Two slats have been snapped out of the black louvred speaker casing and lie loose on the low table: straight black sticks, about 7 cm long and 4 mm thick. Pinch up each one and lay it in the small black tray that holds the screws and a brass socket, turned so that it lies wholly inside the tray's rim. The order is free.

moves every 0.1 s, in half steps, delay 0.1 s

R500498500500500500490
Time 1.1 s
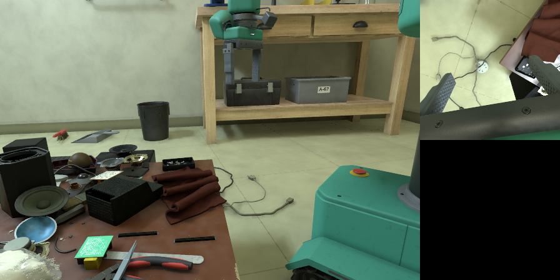C516 R523510428500600500435500424110e534385424

R493504493501498503500
R481514481501496506479
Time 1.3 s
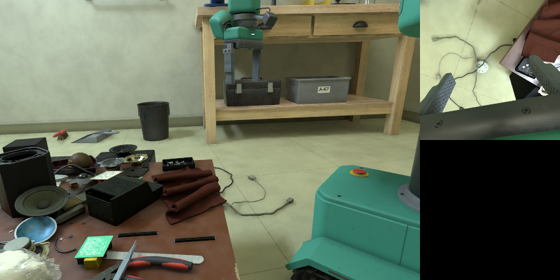C516 R523511428499600500435500424100e533386424

R467526465502492508500
R456536454504490512490
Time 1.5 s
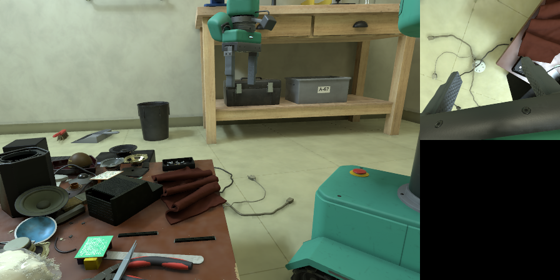C516 R520514424497600501437499422089e531389421

R447542438504486517500
R444548427504484519489
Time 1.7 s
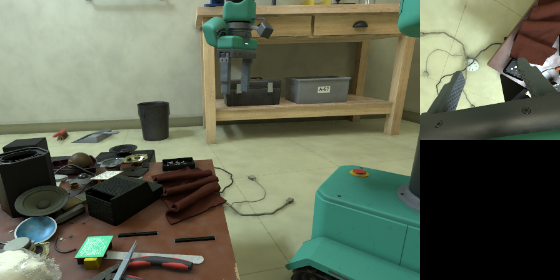C516 R514518418492600502441497419079e527393415

R446550421505482522500
R447548415505482522490
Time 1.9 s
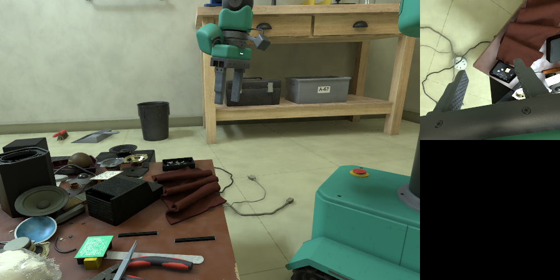C516 R510523412487599503445495416068e525396411

R452546411507482523500
R458548408507480523490
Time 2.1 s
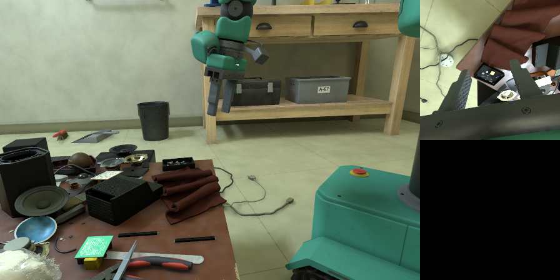C516 R503529401477597505453493412058e520405396

R467546406507478526500
R473544403507478526489
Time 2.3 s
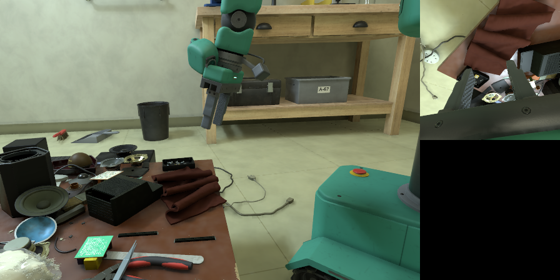C516 R499534391468595505460492409048e519412385

R482544401509478527500
R489542401509476527493
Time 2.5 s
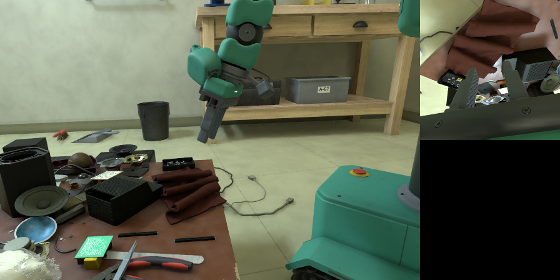C516 R497539381460591505468491406037e519419372

R498542402508474529500
R506544407508474529500
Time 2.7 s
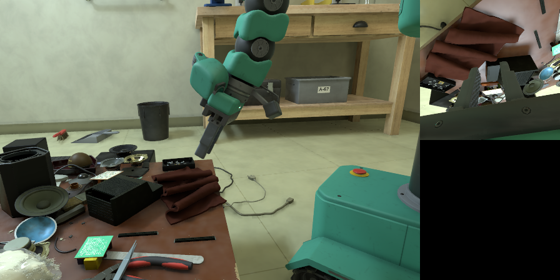C516 R496544371451587504478492403030e522427359

R512542413510474530500
R520544416511474528500
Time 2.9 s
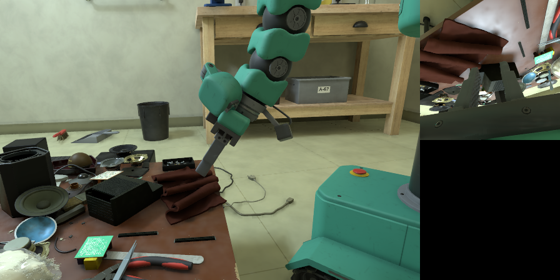C516 R497549361442581502488493401030e526437348

R523540425509474527500
R527538434508476524500
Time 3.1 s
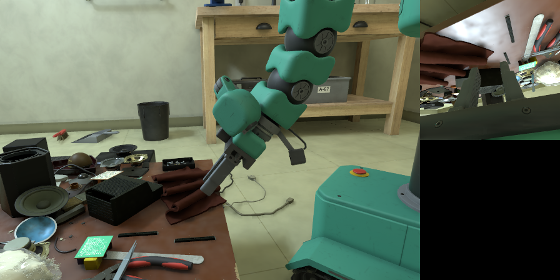C516 R499553353434576499497496400030e532446338

R523532448506480520500
R521526463505486515500
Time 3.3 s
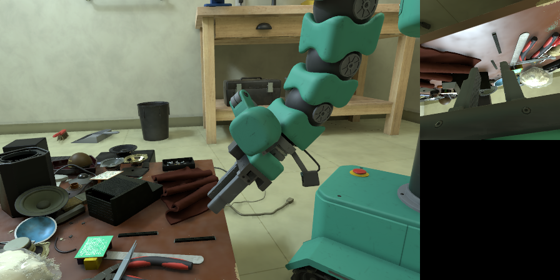C516 R501556348430572497503498400030e535450335

R512514477503490511500
hold
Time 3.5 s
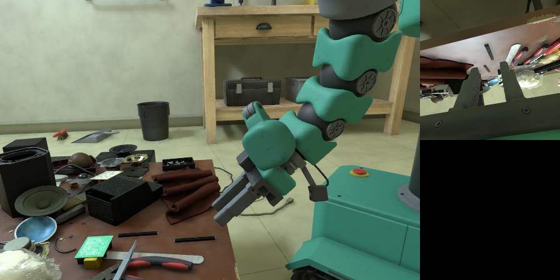C516 R503559345427568494508500400030e540458330

R501500498
hold
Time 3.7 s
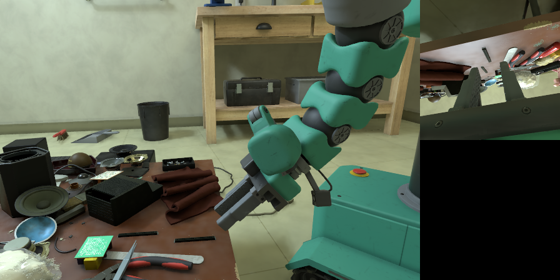C516 R504559344426567493509500400030e540459330

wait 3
R500496500
hold
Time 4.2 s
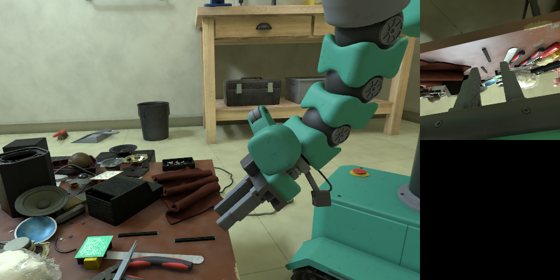C516 R504559344426567493509500400030e540459330

R500496500
hold
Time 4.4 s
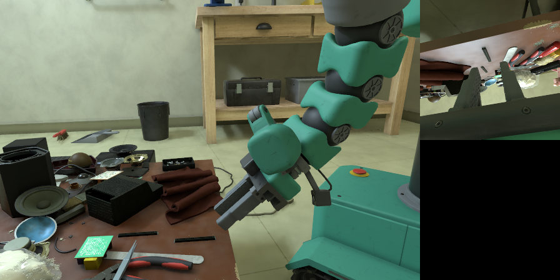C516 R504559344426567493509500400030e540459330

hold
R485506502
R468516501500502500500
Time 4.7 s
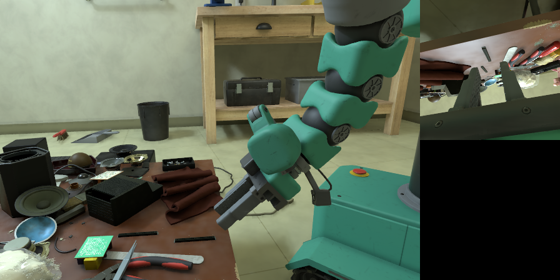C516 R503559344426567493509500400030e539459331

R458526502
R458528502500502500500
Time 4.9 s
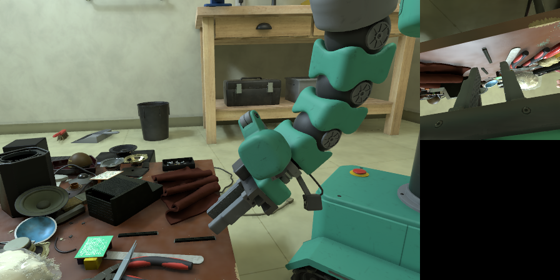C516 R498562344426567494508500400030e536461334

R470528503
R484522499
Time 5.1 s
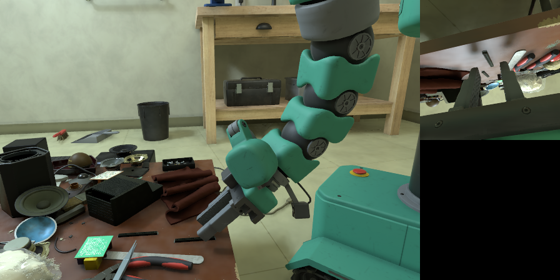C516 R494566345426567495507500400030e533463337

R497514501
hold
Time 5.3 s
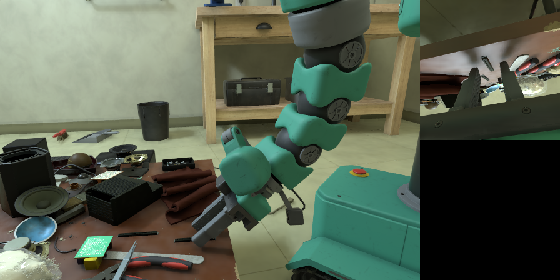C516 R494567345426567495507500400030e533465338

hold
R500498500500500500470
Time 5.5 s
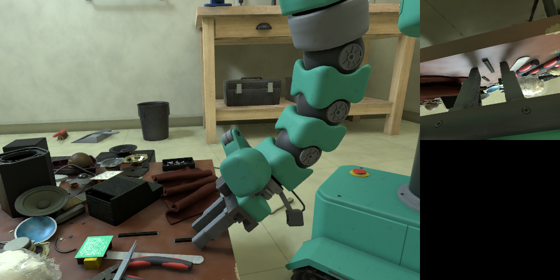C516 R494567345426567495507500400030e533465338

hold
hold
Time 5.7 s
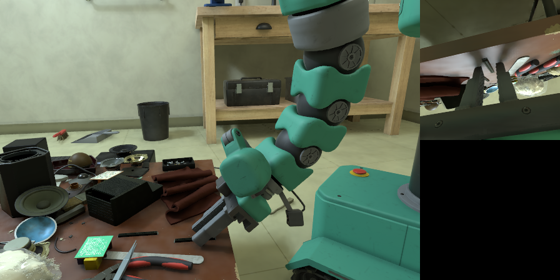C516 R494567345426567495507500400006e533465338

hold
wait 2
R502476504
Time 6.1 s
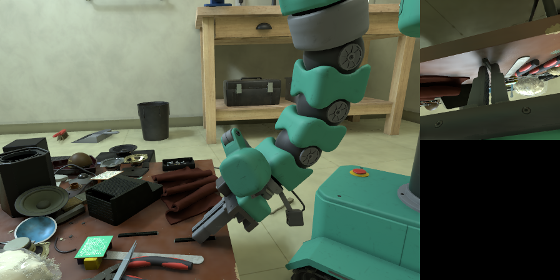C516 R494567345426567495507500400005e533465338

R503452511
R506432536501498498500
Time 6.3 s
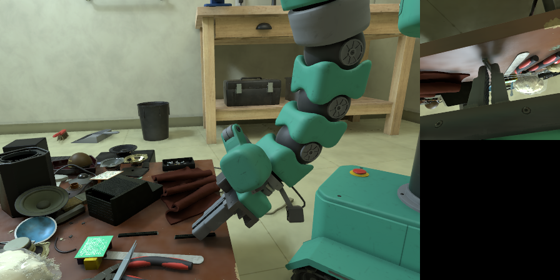C516 R494563346426567494508500400005e533460337

R503428563500498500500
R503438589500498500500
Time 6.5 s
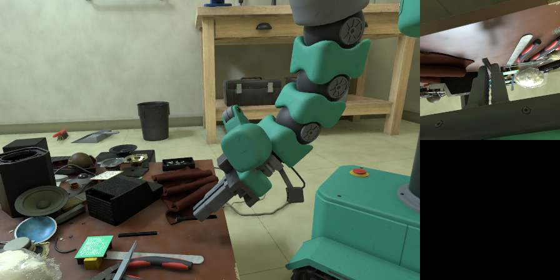C516 R495555352426567494509500400005e532453342

R500456602500496500500
R497470611500494500500
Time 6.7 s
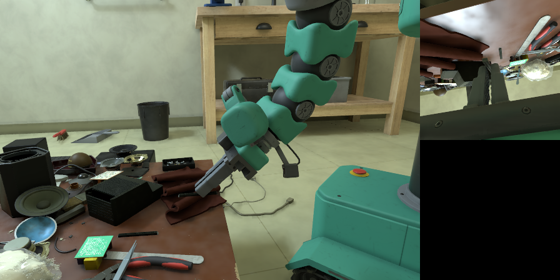C516 R495551363427568493510500401005e529449352

R496482613
R491490612500496500500e473488667
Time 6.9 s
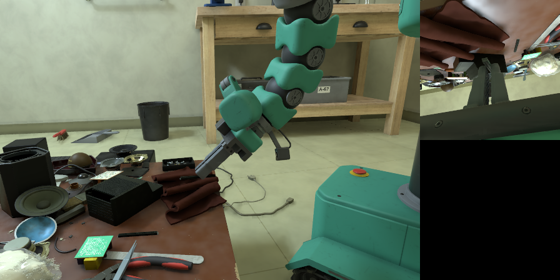C516 R494549374427568491512500401005e527448366

R487492615500494500500e476486697
R486494616497494501500e492488709
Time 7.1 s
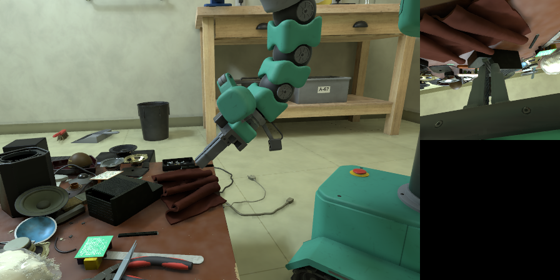C516 R493548383427568491513501401005e525447375

R485498615497494501500e510494692
R482502616499494502500e522496669
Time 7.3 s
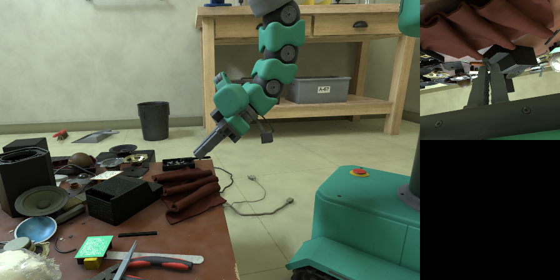C516 R491549399427567488516500401005e524446406

R480506615500494500500
R479512612500496500500
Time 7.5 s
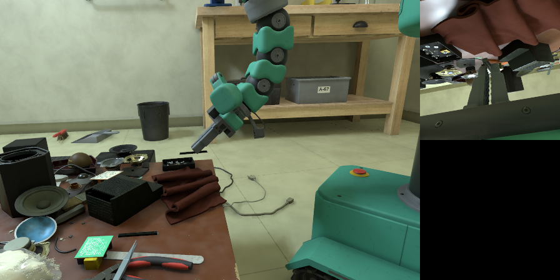C516 R489549408427567487517500402005e525446414

R479518605500498500500
R480520584
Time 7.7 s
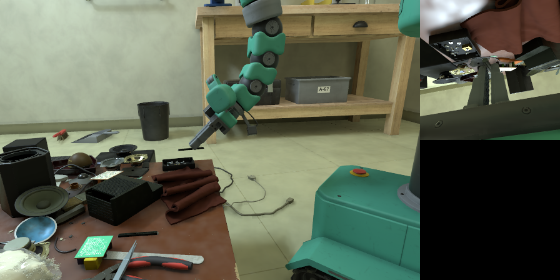C516 R487551420427567486519500402005e529446429

R485518561
R490508534
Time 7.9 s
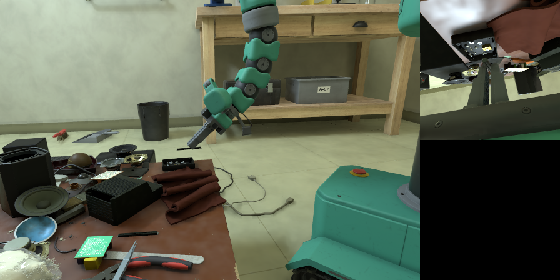C516 R484554429427567486519500402005e532449442

R500502512
hold
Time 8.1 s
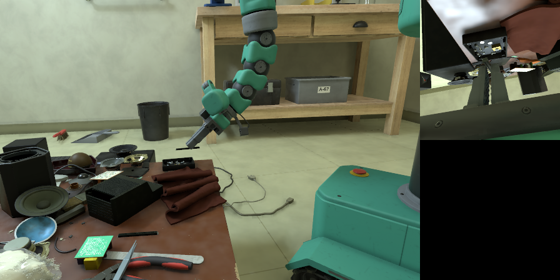C516 R484554431427567486519500402005e533450443

hold
R487508501498498499500
R473518505496498500500
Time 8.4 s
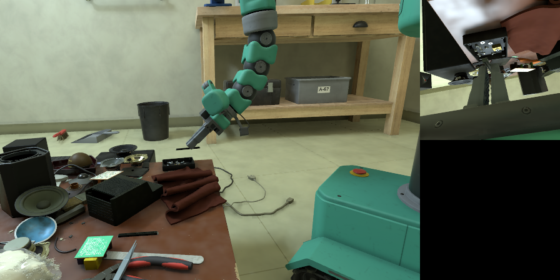C516 R484554431427567486519500402005e533450443

R466530505493500500500
R470538503493500500500
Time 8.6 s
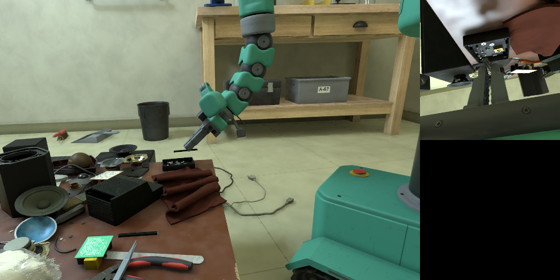C516 R480557431428567484520498402005e533454445

R479536503
R493526500498500499510
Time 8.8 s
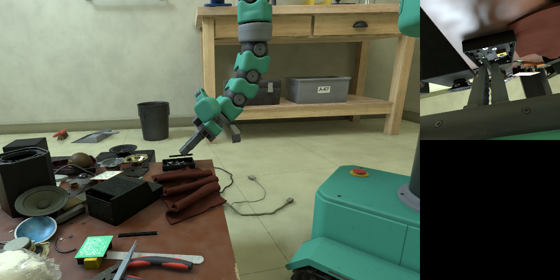C516 R477562432428567482520495402005e533459447

R498512499500502500507
hold
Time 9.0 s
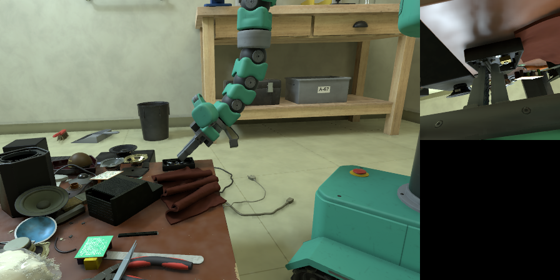C516 R476565432428567482520495402013e533461447

R500498500
hold
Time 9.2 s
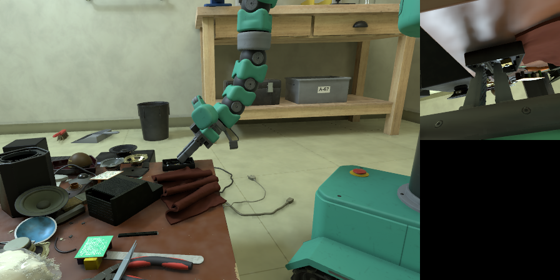C516 R476565432428567482519495402012e533461447

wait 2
R500474496
R500452488
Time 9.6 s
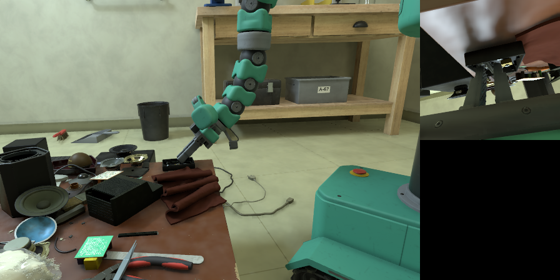C516 R477565432428567482519495402012e533460446

R502434463
R505434435500502500518
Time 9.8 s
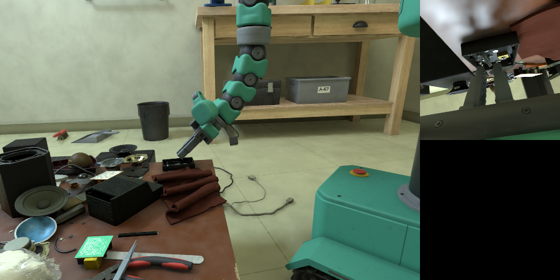C516 R476559430428567483519495402012e531453442

R504442411
R505462394502504501500
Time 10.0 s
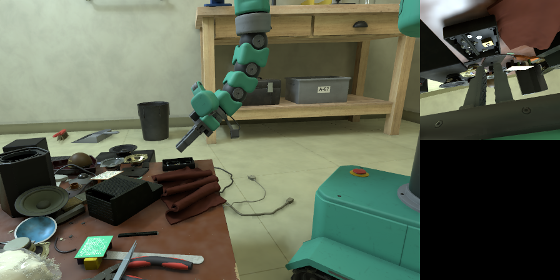C516 R477552422428567483518495402012e527446432

R502474388502506501500
R503484386502506501500
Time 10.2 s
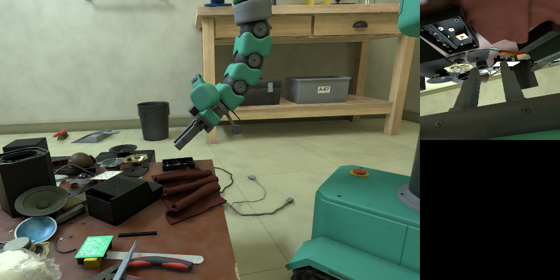C516 R478548411427567485517496401030e523444417

R503492386503506499500
R500494387503506502500
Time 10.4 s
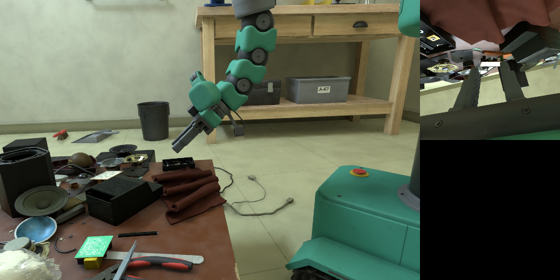C516 R478547399427567487514496401030e520443402

R496498386503504502500
R497504387503504502500
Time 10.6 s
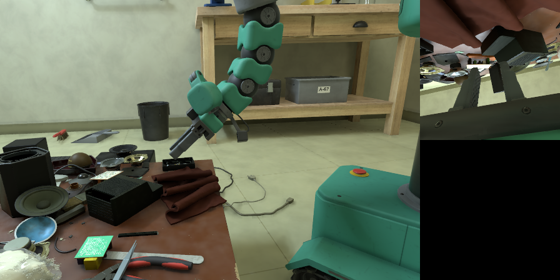C516 R478547387426566489512498401030e519444386

R496512389503506502500
R496520389502506501500
